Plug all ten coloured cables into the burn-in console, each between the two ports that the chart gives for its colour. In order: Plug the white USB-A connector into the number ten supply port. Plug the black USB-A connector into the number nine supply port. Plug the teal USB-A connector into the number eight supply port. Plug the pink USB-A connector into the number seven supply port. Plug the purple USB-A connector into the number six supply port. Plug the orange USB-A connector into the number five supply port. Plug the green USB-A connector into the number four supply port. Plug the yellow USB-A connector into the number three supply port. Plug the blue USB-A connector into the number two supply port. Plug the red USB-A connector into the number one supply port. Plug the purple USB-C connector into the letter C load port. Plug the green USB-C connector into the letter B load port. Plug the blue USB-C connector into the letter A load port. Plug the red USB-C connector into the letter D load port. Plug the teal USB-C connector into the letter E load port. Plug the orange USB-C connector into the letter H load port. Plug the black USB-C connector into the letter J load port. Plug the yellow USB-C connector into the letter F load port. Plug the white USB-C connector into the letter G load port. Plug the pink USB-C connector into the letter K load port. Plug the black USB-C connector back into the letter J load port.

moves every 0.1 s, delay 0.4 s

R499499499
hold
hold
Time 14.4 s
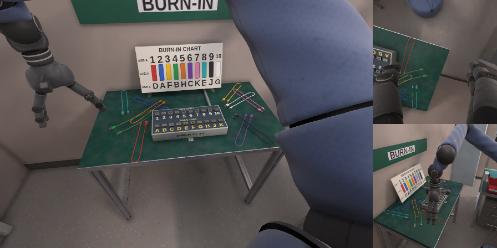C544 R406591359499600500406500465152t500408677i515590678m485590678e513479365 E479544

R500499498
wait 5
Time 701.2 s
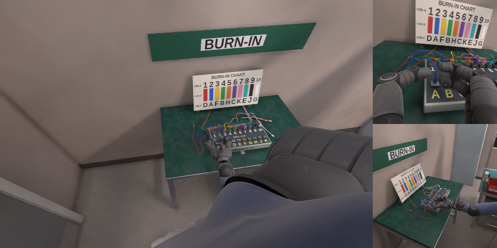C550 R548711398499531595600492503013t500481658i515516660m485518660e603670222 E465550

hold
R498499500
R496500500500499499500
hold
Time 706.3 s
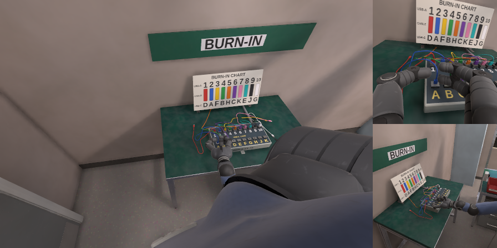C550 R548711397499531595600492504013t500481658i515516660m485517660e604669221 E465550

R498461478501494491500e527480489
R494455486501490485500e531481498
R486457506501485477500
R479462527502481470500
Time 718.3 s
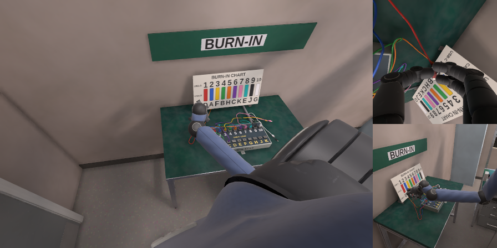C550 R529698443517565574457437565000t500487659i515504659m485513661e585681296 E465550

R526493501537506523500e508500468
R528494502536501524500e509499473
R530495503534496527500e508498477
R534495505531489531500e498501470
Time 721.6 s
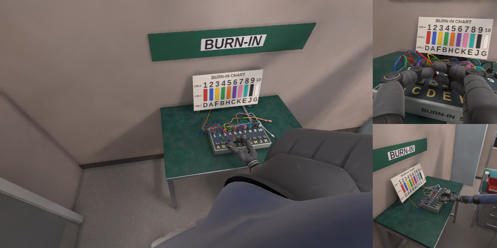C550 R576713400469508595595499531000t500487659i515504660m485513661e613662217 E465550

hold
R499499500499501499500
R498501499499504497500
R497502498498507494500e489504495
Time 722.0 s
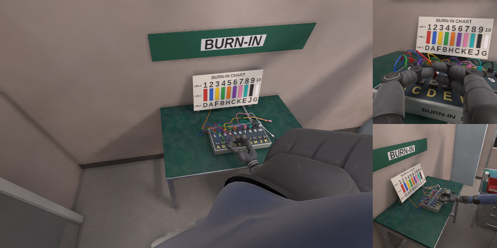C550 R576713400469508595595499531000t500487659i515504660m485513661e613662217 E465550

R497502498498508493500
R497502499498507495500
hold
R499501501
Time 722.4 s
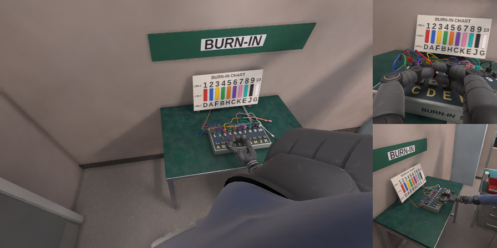C550 R576714400475511596596495526000t500487659i515504660m485513661e610663215 E465550

hold
R499500501
R499500500500500499500
R499500500
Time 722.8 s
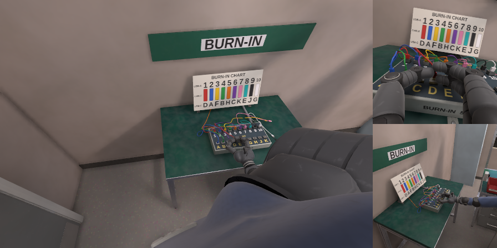C550 R576715400481513597598492520000t500487659i515504660m485513661e607664214 E465550

hold
R499500501
hold
R499499500t500504498
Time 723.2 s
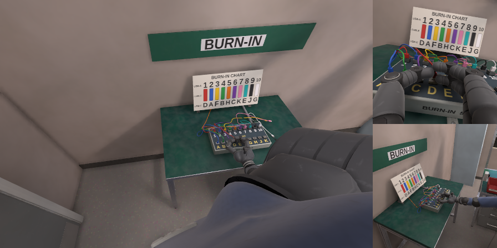C550 R576716401481514597598491520000t500487659i515504660m485513661e607665214 E465550

Rm500495498
hold
hold
hold
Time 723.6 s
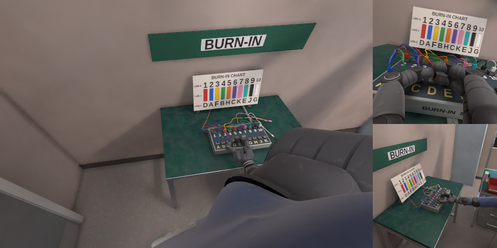C550 R576716401481514597598491520000t500487659i515504660m485512660e607665215 E465550

hold
Rm500496498
R499499499500501500500
hold
R498499499501500500500
R498500499502499500500
R499500499502500501500
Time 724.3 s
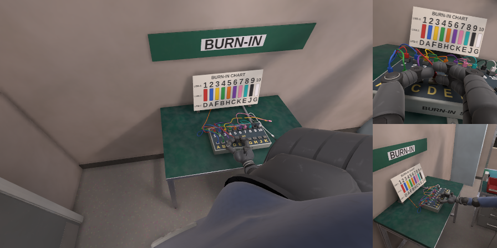C550 R576716401482514597598491520000t500487659i515504660m485512661e606665214 E465550

R499500500501502502500
R499500500500501503500
R500500500501499504500
R501501499502499504500
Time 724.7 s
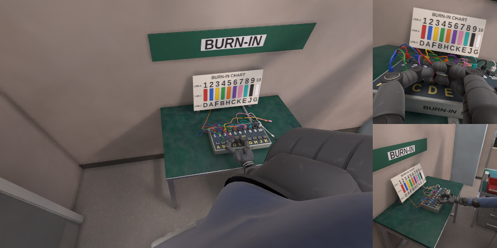C550 R575716400482512598598491519000t500487659i515504660m485512661e605665214 E465550

R501501499502500504500
R500501499501500503500
Rm500495498
Rt500505497i500498499
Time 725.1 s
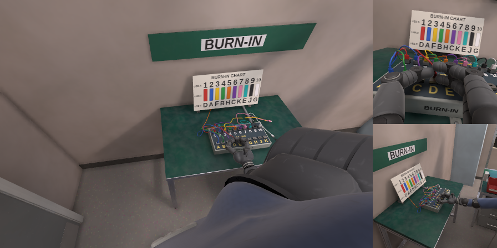C550 R576716401481509598598496519000t500487659i515504660m485512661e604666214 E465550

R499501500m500494497
Rt500506496i500497498
Rt500507496i500497498m500493497
hold
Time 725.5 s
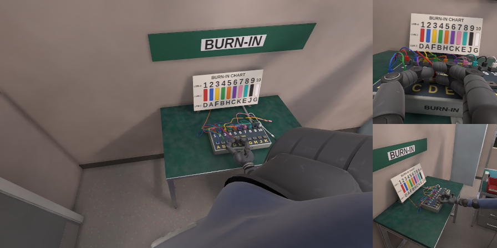C550 R576716401481508598598499519000t500487659i515504660m485512661e603666214 E465550

R499501500499498498500
R498500500498497495500i500497498
R498500501498496493500
R498500501498496494500
R498500500498498495500
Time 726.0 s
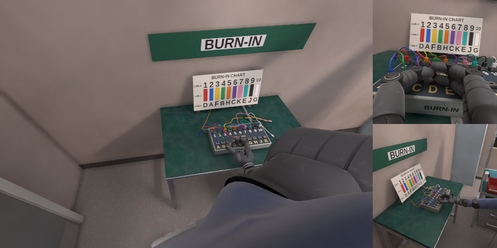C550 R576716401480508598598498520000t500487659i515503659m485512661e605666215 E465550

hold
R499500500500500499500
hold
hold
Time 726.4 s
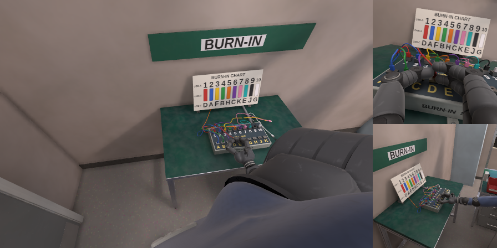C550 R575717401477513596596490524000t500487660i515503659m485512661e610663216 E465550

R499499500
hold
hold
hold
hold
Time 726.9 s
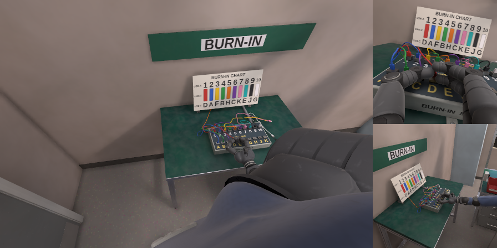C550 R575717401477514596596489525000t500487659i515503659m485512661e610663216 E465550

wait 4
Rt500505496i500501499m500495497
Rt500499498i500508500m500500498
Rt500495499i500513501m500504499
Rt500494500i500513501m500505499
Ri500508501m500505500
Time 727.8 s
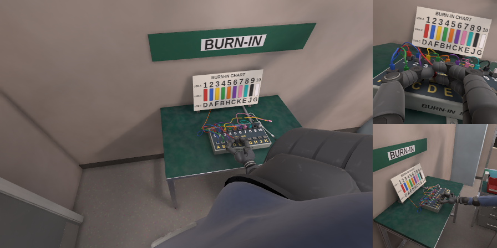C550 R575716401477514596596489524000t500487659i515503659m485512661e610663216 E465550

Rt500498500
Rm500501500
hold
hold
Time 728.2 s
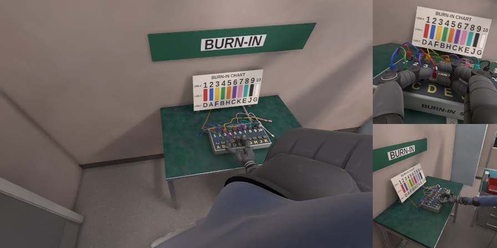C550 R575717401477514596596489524012t500482659i515516660m485517660e610663216 E465550

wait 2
R500496500
R501492500499501500500
R500487501494506500500
R498484502489511500500
R495488502488512499500
R492495503490510499500
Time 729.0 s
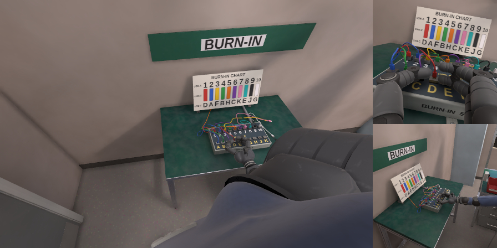C550 R576716401477514596596489524014t500481658i515517660m485518660e610663215 E465550

R492499504494506500500
R494501503
R497500502
hold
